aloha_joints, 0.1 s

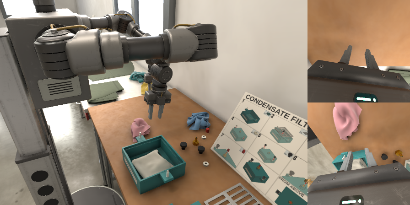R joints 93 16 -111 115 -69 2 -80, 400 -117 960, -14 -1 -99, 99 -5 -14, 36. L joints 92 23 -122 89 -59 3 55, 545 220 907, -1 0 -100, -98 17 1, 40. Torso joints 831. Base. Camera 81 -813 1454, 36 80 -48, 91 -41 0
[1.600, 0.409, -2.121, 1.548, -1.033, 0.046, 0.969, 0.36, 1.626, 0.276, -1.945, 2.003, -1.208, 0.043, -1.395, 0.33, 0.831, 0.000, 0.000, 0.000]

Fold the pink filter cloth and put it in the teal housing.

[1.600, 0.409, -2.121, 1.547, -1.032, 0.047, 0.968, 0.36, 1.594, 0.171, -1.939, 1.873, -1.199, 0.049, -1.440, 0.33, 0.831, 0.000, 0.000, 0.000]
